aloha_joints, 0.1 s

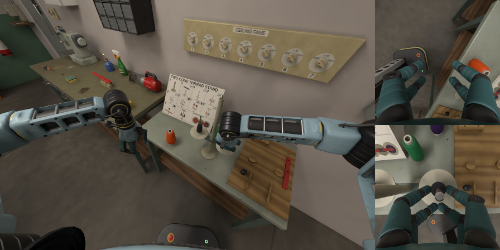R joints 90 38 -104 112 -117 84 19, 481 -148 180, 32 -19 -93, -51 -86 0, 24, tips 19 -18 131, 19 21 131, -19 7 127, -19 -7 127. L joints 92 64 -95 120 -92 88 48, 411 245 222, 0 3 -100, 99 -13 0, 50, tips 19 34 131, 19 -33 131, -19 -32 131, -19 32 131. Torso joints 702. Base. Camera 131 8 674, 68 5 -73, 8 -100 0
[1.599, 1.124, -1.664, 2.089, -1.610, 1.529, 0.832, 0.45, 0.019, 0.034, 0.131, 0.019, -0.033, 0.131, -0.019, -0.032, 0.131, -0.019, 0.032, 0.131, 1.565, 0.667, -1.810, 1.956, -2.042, 1.460, 0.327, 0.21, 0.019, -0.018, 0.131, 0.019, 0.021, 0.131, -0.019, 0.007, 0.127, -0.019, -0.007, 0.127, 0.702, 0.000, 0.000, 0.000]

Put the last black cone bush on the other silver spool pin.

[1.575, 0.963, -1.692, 1.987, -1.714, 1.514, 0.456, 0.57, 0.019, 0.040, 0.131, 0.019, -0.040, 0.131, -0.019, -0.040, 0.131, -0.019, 0.040, 0.131, 1.565, 0.667, -1.809, 1.953, -2.038, 1.459, 0.323, 0.26, 0.019, -0.022, 0.131, 0.019, 0.025, 0.131, -0.019, 0.011, 0.127, -0.019, -0.011, 0.127, 0.702, 0.000, 0.000, 0.000]
